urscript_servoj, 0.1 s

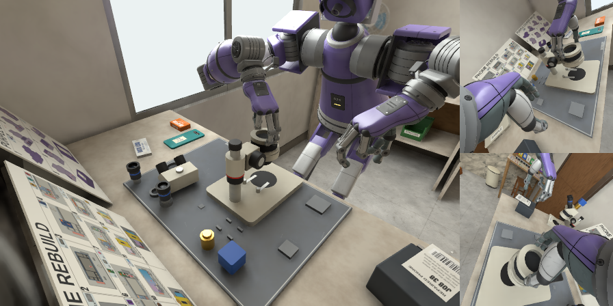R joints 99 35 -54 121 74 -82 12, 452 -8 178, 2 0 -100, 44 90 1, 66, tips 15 7 125, 24 89 125, 6 88 125, -10 43 56. L joints 121 81 -72 125 96 -67 6, 445 239 216, 0 0 -100, -77 64 0, 54, tips 15 -12 124, 23 -81 125, 6 -82 125, -10 -40 66. Torso joints 346. Base. Camera 932 361 514, -58 -60 -55, -72 69 -1
servoj([1.7259, 0.6081, -0.9410, 2.1049, 1.2972, -1.4328, 0.2149]) # right
rq_move(79) # right
set_thumb([0.015, 0.007, 0.125]) # right
set_index([0.024, 0.089, 0.125]) # right
set_middle([0.006, 0.088, 0.125]) # right
set_ring([-0.010, 0.043, 0.056]) # right
servoj([2.1097, 1.4050, -1.2553, 2.1797, 1.6745, -1.1729, 0.1045]) # left
rq_move(111) # left
set_thumb([0.015, -0.012, 0.124]) # left
set_index([0.023, -0.081, 0.125]) # left
set_middle([0.006, -0.082, 0.125]) # left
set_ring([-0.010, -0.040, 0.066]) # left
set_torso([0.346])
set_base([0.000, 0.000, 0.0000])

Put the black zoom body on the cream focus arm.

servoj([1.7322, 0.5944, -0.9489, 2.1134, 1.2682, -1.4431, 0.2678]) # right
rq_move(118) # right
set_thumb([0.018, 0.044, 0.117]) # right
set_index([0.023, 0.070, 0.124]) # right
set_middle([0.006, 0.068, 0.122]) # right
rq_move(110) # left
set_thumb([0.015, -0.011, 0.124]) # left
set_index([0.023, -0.082, 0.125]) # left
set_middle([0.006, -0.081, 0.125]) # left
set_base([0.000, 0.000, 0.0003])
